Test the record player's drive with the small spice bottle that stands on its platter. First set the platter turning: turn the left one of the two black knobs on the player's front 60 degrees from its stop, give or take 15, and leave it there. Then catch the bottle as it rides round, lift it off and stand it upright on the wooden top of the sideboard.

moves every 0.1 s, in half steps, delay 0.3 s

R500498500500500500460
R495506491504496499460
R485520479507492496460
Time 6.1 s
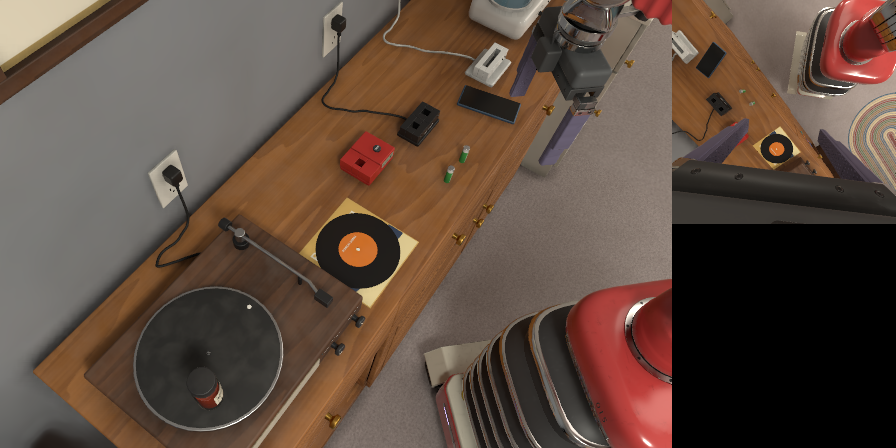C559 R584666396500600500517500401128

R473538465513486494500
R465552451519480492460
R458558444523476494460
R456560441525474492460
R454562439525472490460
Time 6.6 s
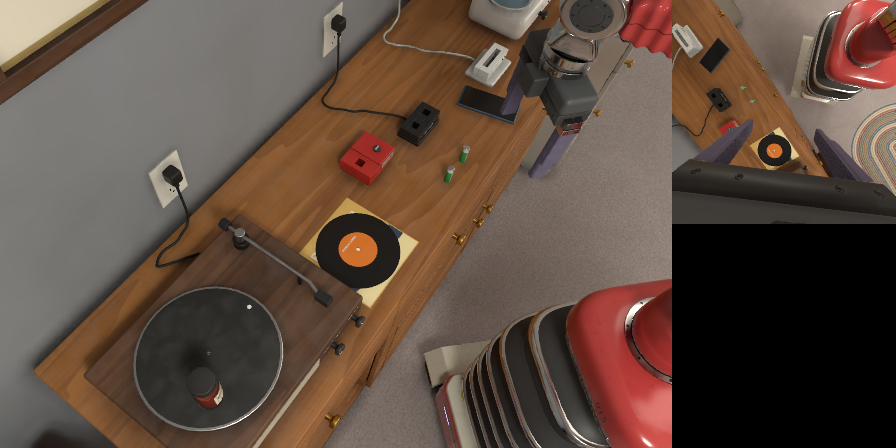C559 R580672390503600508524507403109

R453562440525472490460
R453562440526472491461
R453562440526470491500
R453562440528468490500
R451560442531468490500
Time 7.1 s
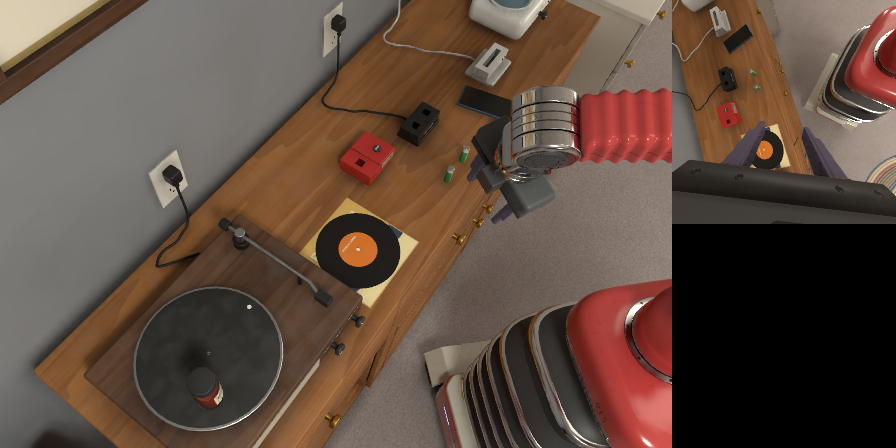C559 R568688374507594533548526416064

R450560443532466489500
R450560443532464489500
R450558443534464487500
R448556444535462486500
R448556447537460485500
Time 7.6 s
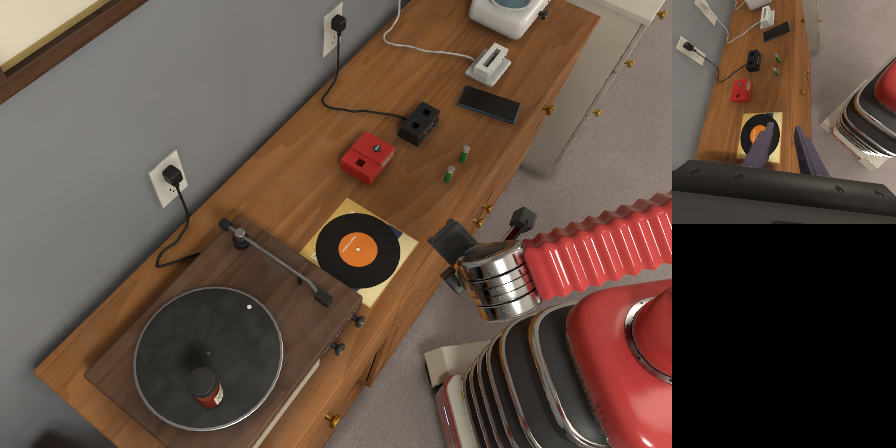C559 R555705358502580560573539444038

R449552449538460486500
R453548450537460488500
R456544453537460488500
R457540458537460485500
R458538462537460485500
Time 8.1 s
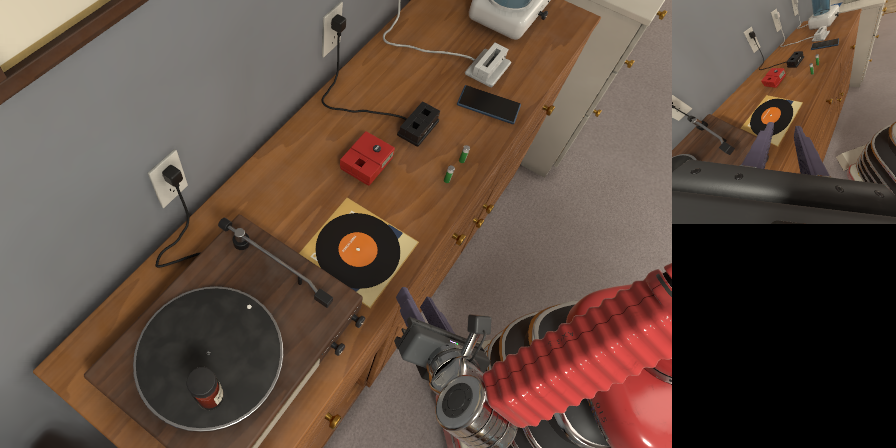C559 R541721344486556582591540488038

R461532465537460488500
R465530467537460488500
R467528470538460486500
R470524473538460486500
R472520476538460486500
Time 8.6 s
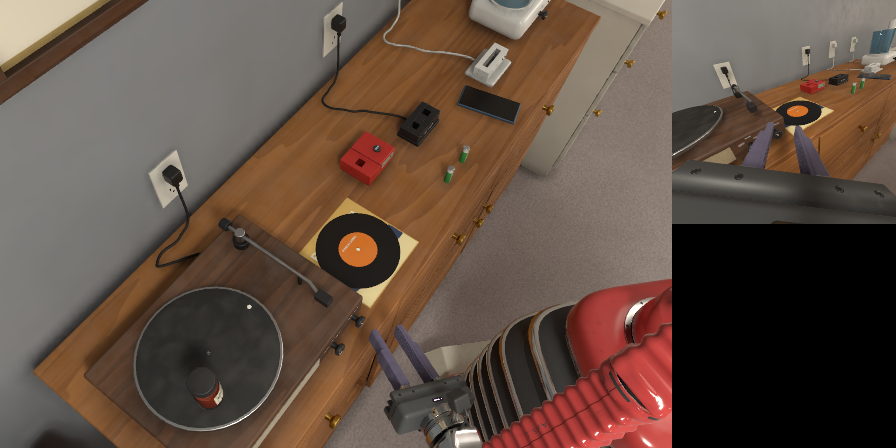C559 R530731333460530587591525533038

R473516481538462486500
R477514485537462485500
R483512488535462486500
R487508490529468488500
R492504494522476492500
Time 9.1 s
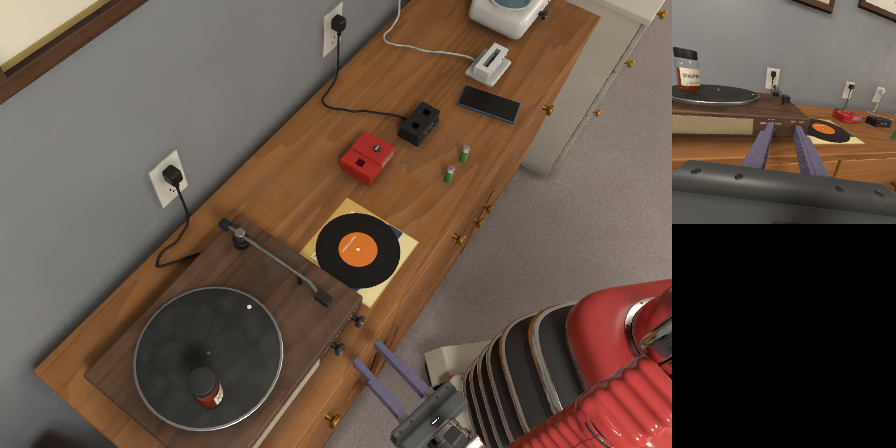C559 R522738326433508574574495567038

R496500498515486496500
R497500500506494498500
R500498500
hold
hold
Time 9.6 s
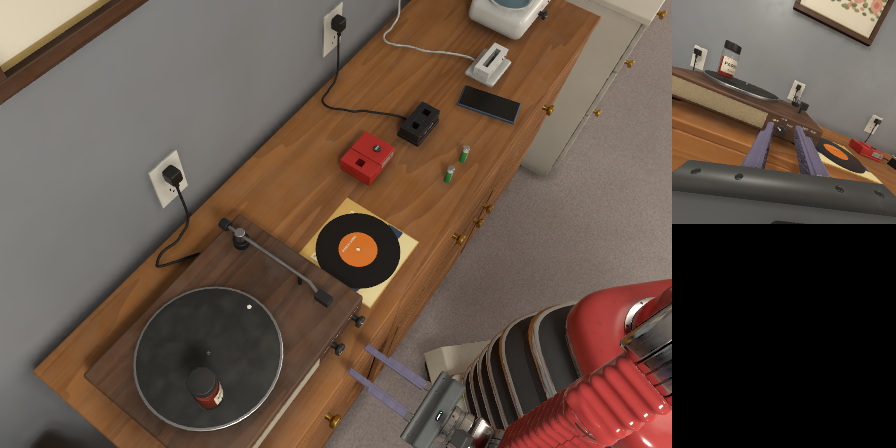C559 R520740325419500558556474578038

hold
R500496500
R500494500
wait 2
R501500502
R497504505
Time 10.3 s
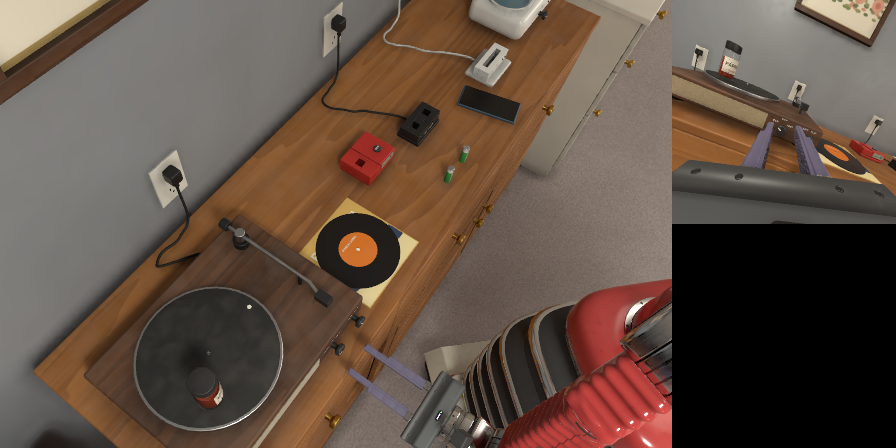C559 R520739325419500558556474579038

R491510510
R482514515500498500500
R474514519
R471510522
R473506520501498502472
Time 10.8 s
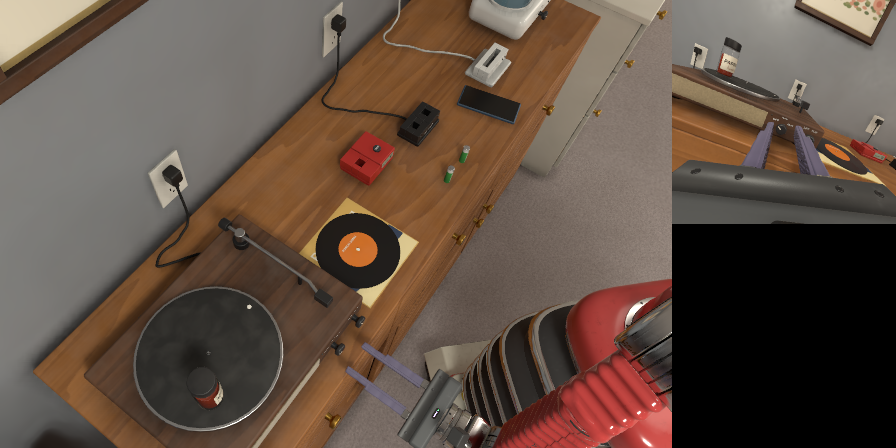C559 R518741326419500558556474579038

R477502519
R482500513
R491498508
hold
R501498502
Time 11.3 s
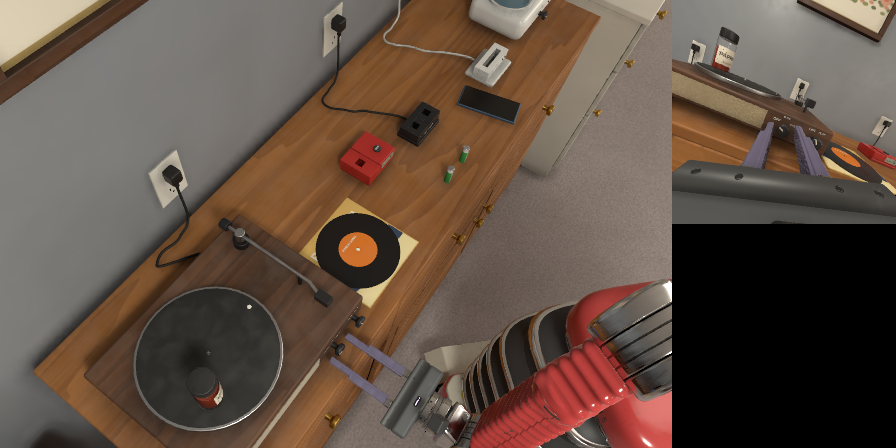C559 R511743331418499557555474579037

hold
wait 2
R503498503486500509500
R503498503468500521500
R503498503445500538500
R503498503427500550500
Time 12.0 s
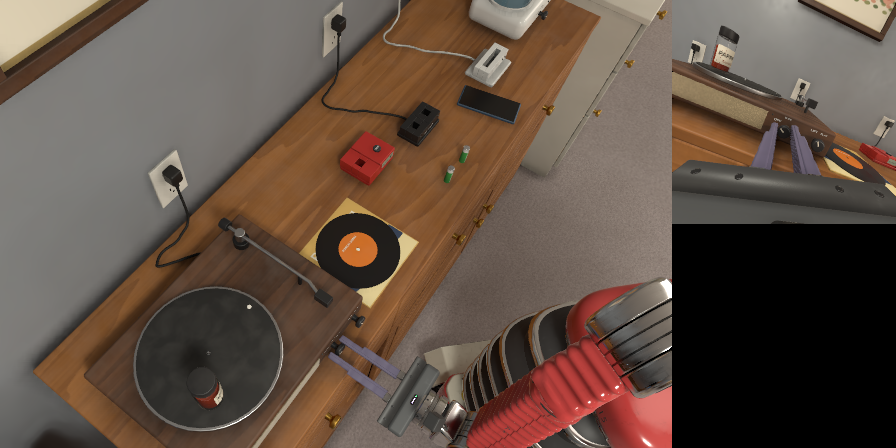C559 R510744331418499557555475580023

R503498503420500557500
R503498503421500555500
R503498503435500544500
R503498503455500530512
R503498503477502516500
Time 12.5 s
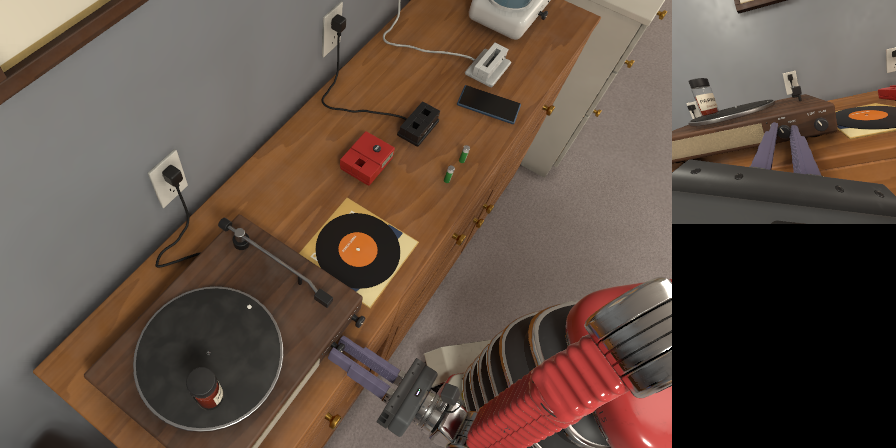C559 R510744331418499557551543575023

R503498503492502506500
hold
hold
hold
hold
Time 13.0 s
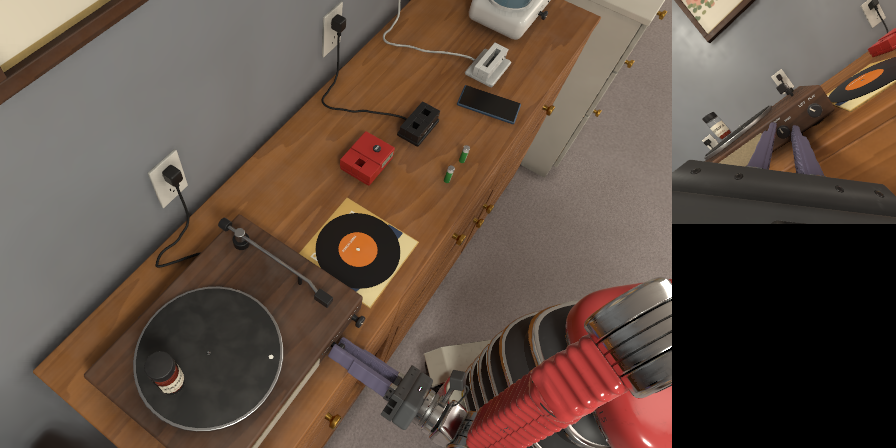C559 R510744332418499557540570559033

hold
R515492490500500497500
R529486478501498494540
R529476473507496486540
R521466475514496476540
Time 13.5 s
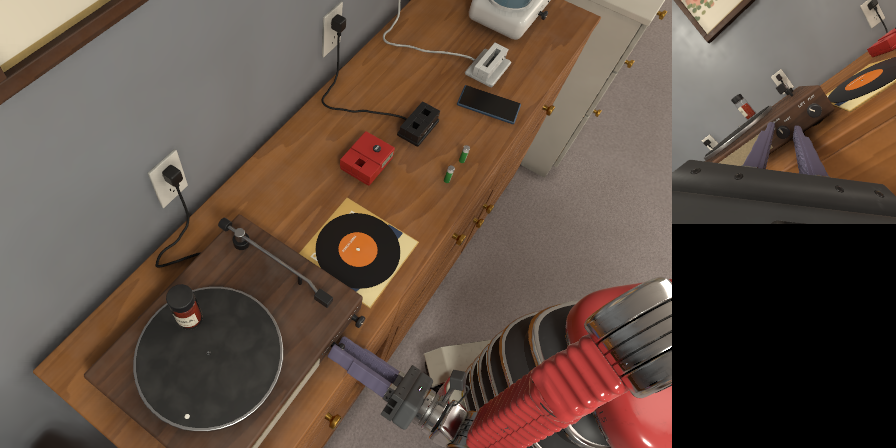C559 R511744332418500557541570559035

R509456477516494469540
R499448480516494466540
R486440480516494466540
R476436481517494467540
R465436480517494467540
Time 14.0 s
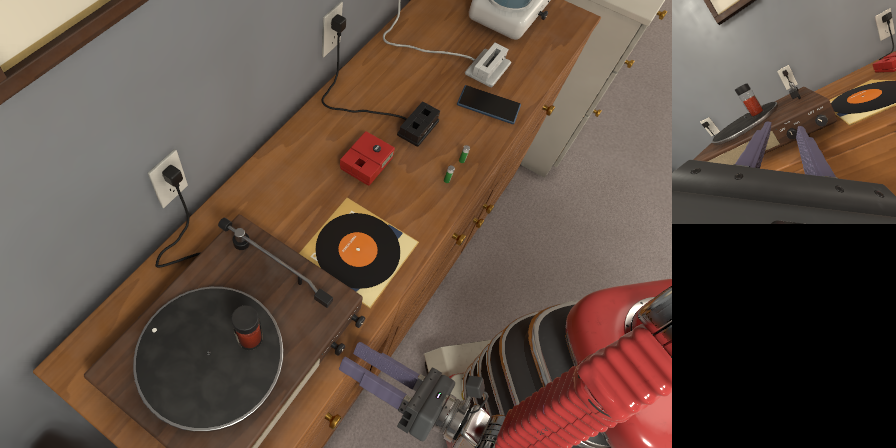C559 R516736325417510554550556566052

R456438479516494466540
R445442475514492467500
R437448472516492469500
R429458468516492469500
R428470466516494469500
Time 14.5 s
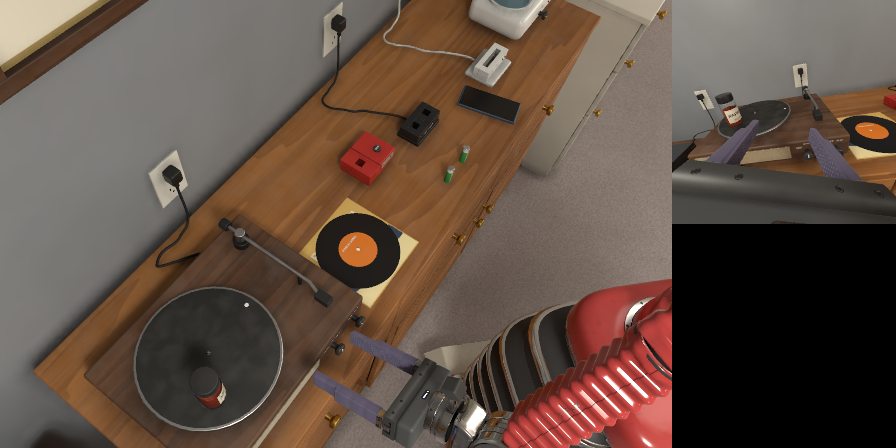C559 R507720319420528553559528576097

R436482470514494476500
R453492474509494482500
R476496486
hold
hold
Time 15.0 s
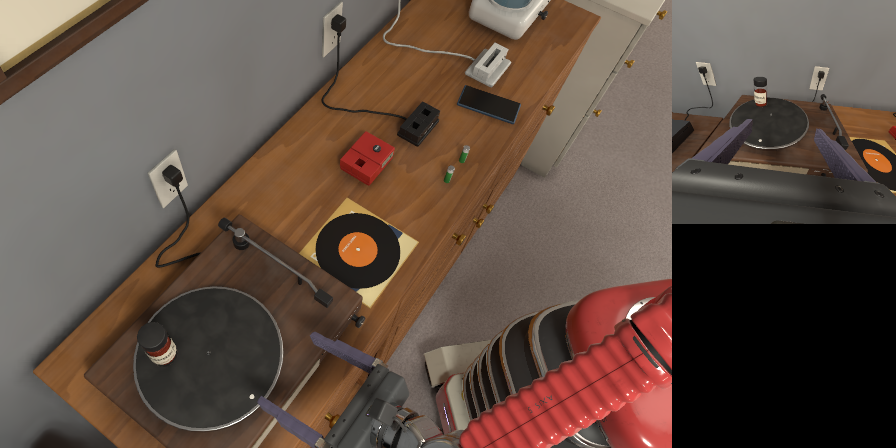C559 R490712311426541553559502581115

hold
hold
R500498500
hold
hold
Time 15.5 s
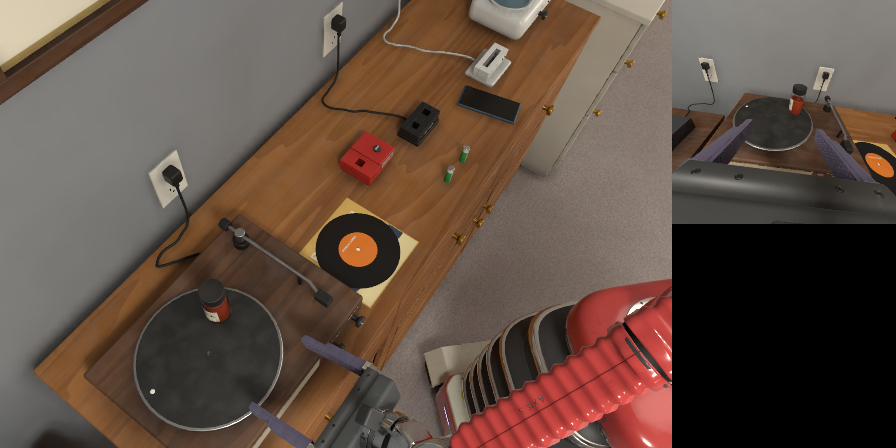C559 R488712310426542552558500582115

hold
hold
hold
hold
hold
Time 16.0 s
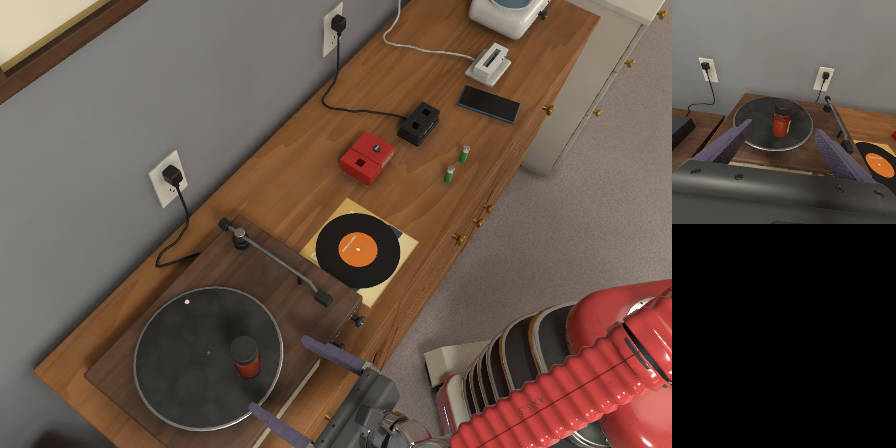C559 R487712310426542552558500582115

hold
hold
hold
hold
hold
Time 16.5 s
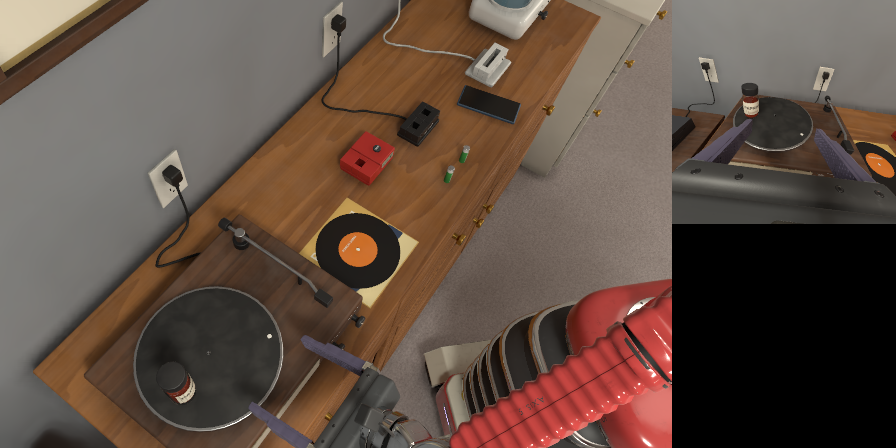C559 R488712310426542552558500582115

hold
hold
hold
hold
hold
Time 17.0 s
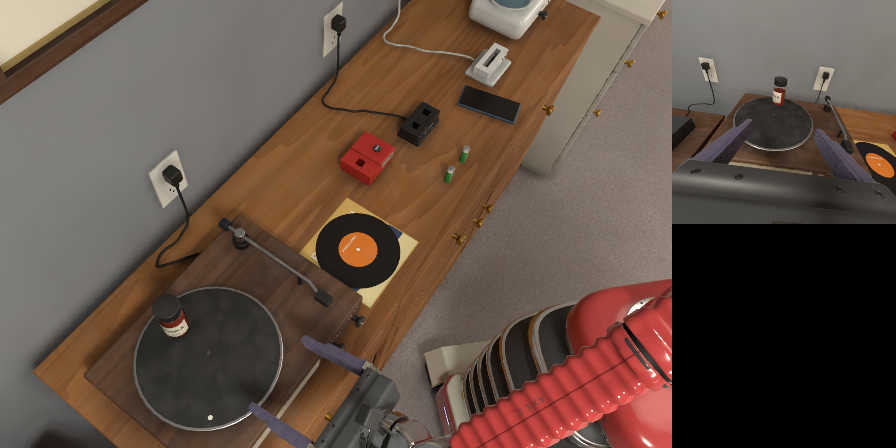C559 R488712310426542552558500582115

hold
hold
hold
R494500505502500499500
R483502514502502499500
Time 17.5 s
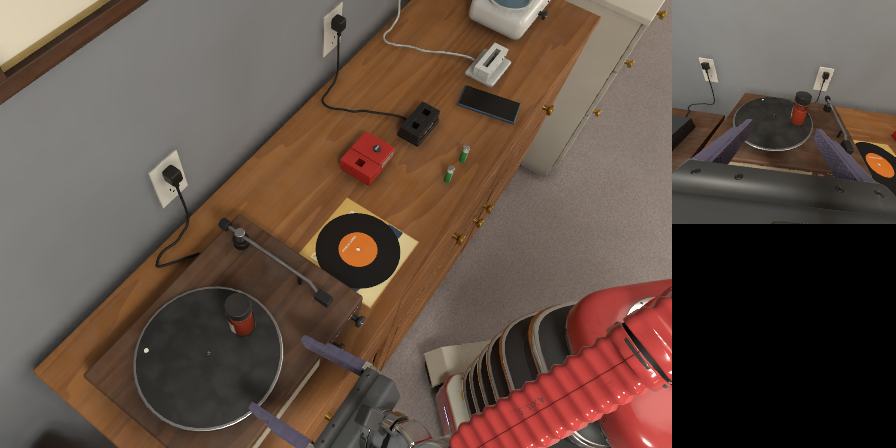C559 R488712310426542552558500582115

R465508527
R448512541
R433516551
R425518557500500500460
R421520558500498500460
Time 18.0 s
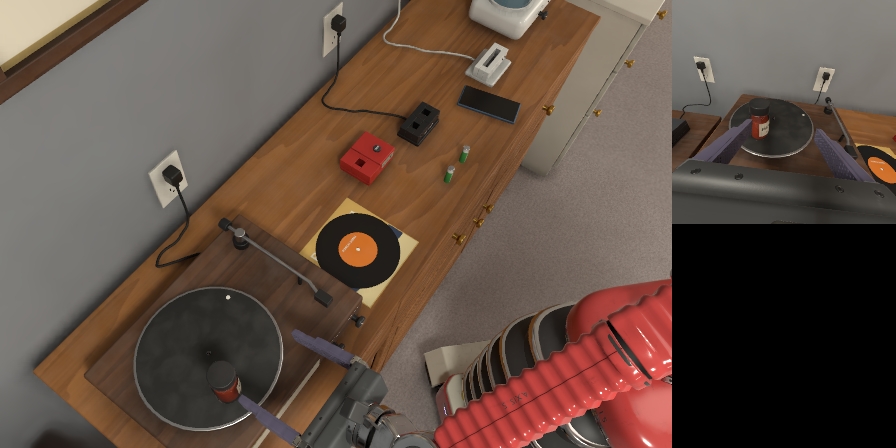C559 R482714314427542553558499581115

R421520558500498500460
R425520557
R434518555500500503460
R451516554500500503460
R474512553501500502460
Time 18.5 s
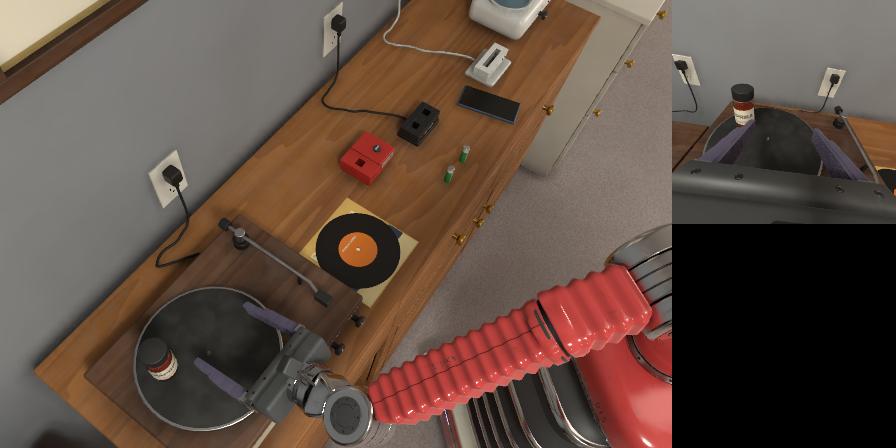C559 R462719329427543553558499581101

R508506553500498500460
R536502546
R558498507
R565498459
R553494414
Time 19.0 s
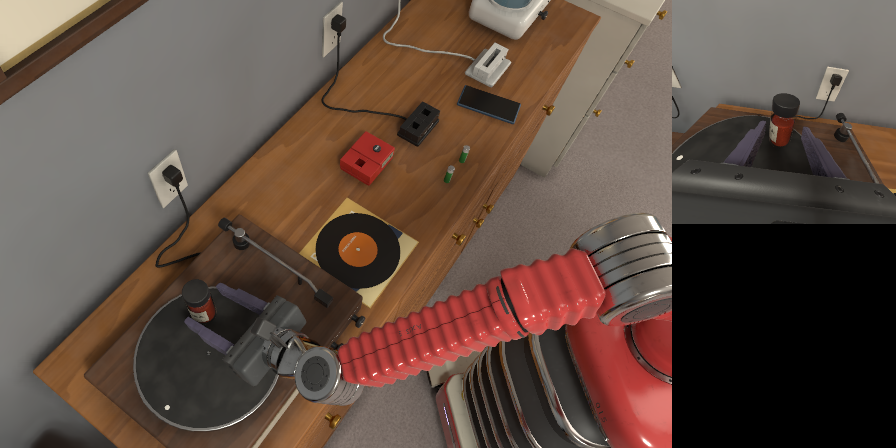C559 R455724343427542553558499581062

R530494389
R494494383500502500491
R466490393
R465476412
R480458429
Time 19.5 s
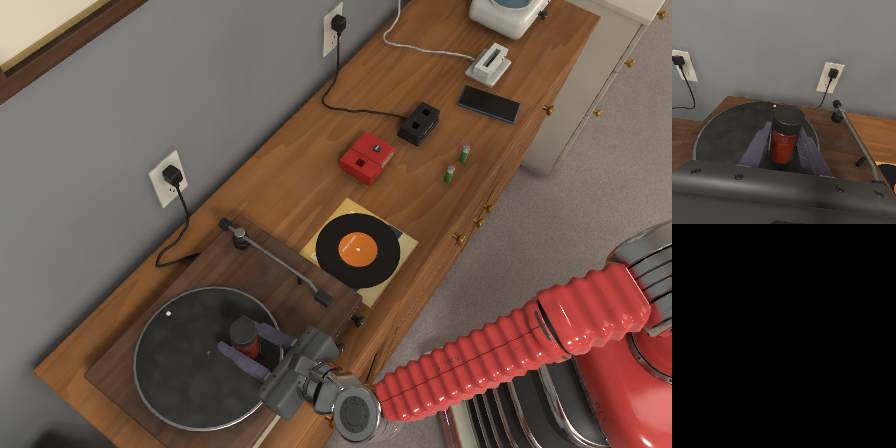C559 R467723326426542553558500582043

R492446450
R497446466
R503456479
R504472489
R503486497
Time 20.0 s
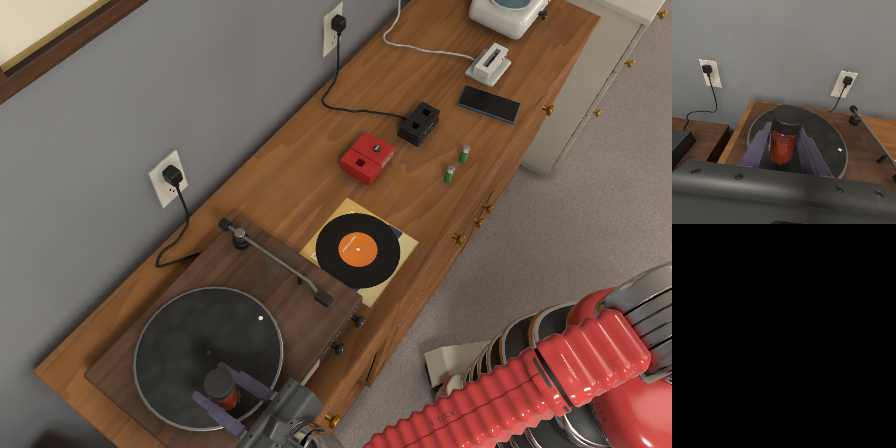C559 R461715307427542553559500581043

hold
R501496502
hold
hold
hold
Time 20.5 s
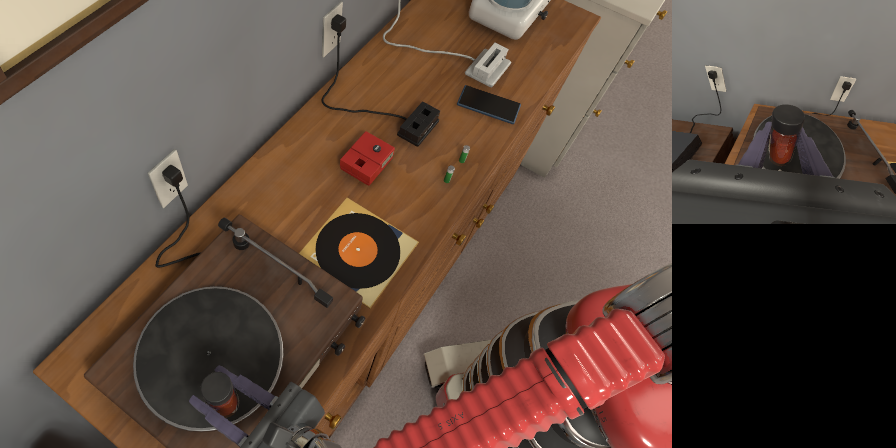C559 R461710304426542553558500581043

hold
hold
R505492519
R510488541
R515484565
